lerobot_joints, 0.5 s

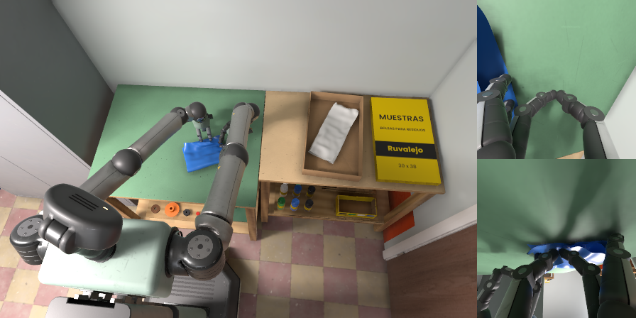R joints 78 10 -136 22 -39 76 -71, 650 -167 824, -25 59 -77, -92 -39 0, 0, tips 0 -5 146, 23 88 141, 0 10 149, -23 90 139. L joints 64 -20 -37 18 -26 -66 -106, 736 -74 841, 32 7 -94, 92 20 33, 0, tips 0 7 144, 23 -77 145, 0 -5 147, -23 -78 145. Torso joints 753. Base. Camera -48 -402 2150, 42 10 -90, 10 -99 -6
{"right_j1.pos": 78.2, "right_j2.pos": 10.3, "right_j3.pos": -136.0, "right_j4.pos": 21.8, "right_j5.pos": -39.3, "right_j6.pos": 76.3, "right_j7.pos": -70.9, "right_grip.pos": 0, "right_thumb_x.pos": 0.0, "right_thumb_y.pos": -5.4, "right_thumb_z.pos": 146.3, "right_index_x.pos": 23.0, "right_index_y.pos": 87.6, "right_index_z.pos": 140.9, "right_middle_x.pos": 0.0, "right_middle_y.pos": 10.3, "right_middle_z.pos": 148.8, "right_ring_x.pos": -23.0, "right_ring_y.pos": 89.9, "right_ring_z.pos": 139.2, "left_j1.pos": 64.5, "left_j2.pos": -20.1, "left_j3.pos": -36.8, "left_j4.pos": 18.1, "left_j5.pos": -25.6, "left_j6.pos": -65.8, "left_j7.pos": -106.1, "left_grip.pos": 0, "left_thumb_x.pos": 0.0, "left_thumb_y.pos": 7.4, "left_thumb_z.pos": 144.5, "left_index_x.pos": 23.0, "left_index_y.pos": -77.3, "left_index_z.pos": 144.9, "left_middle_x.pos": 0.0, "left_middle_y.pos": -5.4, "left_middle_z.pos": 146.5, "left_ring_x.pos": -23.0, "left_ring_y.pos": -78.4, "left_ring_z.pos": 144.8, "t1.pos": 752.7, "forward.pos": 0.0, "left.pos": 0.0, "turn_left.pos": 0.0}

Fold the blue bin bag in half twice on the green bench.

{"right_j1.pos": 78.4, "right_j2.pos": 10.7, "right_j3.pos": -135.4, "right_j4.pos": 22.7, "right_j5.pos": -40.1, "right_j6.pos": 75.6, "right_j7.pos": -71.7, "right_grip.pos": 0, "right_thumb_x.pos": 0.0, "right_thumb_y.pos": 2.6, "right_thumb_z.pos": 142.3, "right_index_x.pos": 23.0, "right_index_y.pos": 87.8, "right_index_z.pos": 139.8, "right_middle_x.pos": 0.0, "right_middle_y.pos": -2.7, "right_middle_z.pos": 142.8, "right_ring_x.pos": -23.0, "right_ring_y.pos": 84.4, "right_ring_z.pos": 142.3, "left_j1.pos": 64.5, "left_j2.pos": -20.1, "left_j3.pos": -37.0, "left_j4.pos": 18.1, "left_j5.pos": -25.4, "left_j6.pos": -65.7, "left_j7.pos": -106.1, "left_grip.pos": 0, "left_thumb_x.pos": 0.0, "left_thumb_y.pos": 1.8, "left_thumb_z.pos": 141.9, "left_index_x.pos": 23.0, "left_index_y.pos": -78.3, "left_index_z.pos": 144.6, "left_middle_x.pos": 0.0, "left_middle_y.pos": 5.1, "left_middle_z.pos": 141.4, "left_ring_x.pos": -23.0, "left_ring_y.pos": -77.8, "left_ring_z.pos": 145.2, "t1.pos": 752.6, "forward.pos": 0.1, "left.pos": 0.0, "turn_left.pos": 0.0}
